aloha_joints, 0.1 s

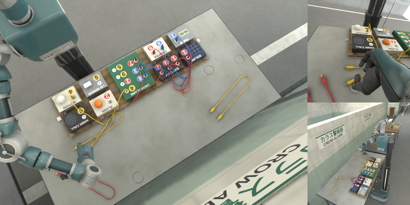R joints 59 27 -86 63 91 -107 -112, 440 -189 85, -16 -40 -90, -93 38 0, 12, tips 17 28 106, 17 66 108, 7 44 74, -10 40 66, -21 39 60. Torso joints 870. Base. Camera 633 134 1187, -20 12 -97, 52 86 0
[1.035, 0.479, -1.508, 1.098, 1.597, -1.863, -1.947, 0.12, 0.017, 0.028, 0.106, 0.017, 0.066, 0.108, 0.007, 0.044, 0.074, -0.010, 0.040, 0.066, -0.021, 0.039, 0.060, 0.870, 0.000, 0.000, 0.000]

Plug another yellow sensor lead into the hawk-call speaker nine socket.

[1.040, 0.413, -1.623, 1.067, 1.478, -1.860, -2.116, 0.12, 0.017, 0.028, 0.106, 0.017, 0.065, 0.108, 0.007, 0.044, 0.074, -0.010, 0.040, 0.066, -0.021, 0.039, 0.060, 0.870, 0.000, 0.000, 0.000]
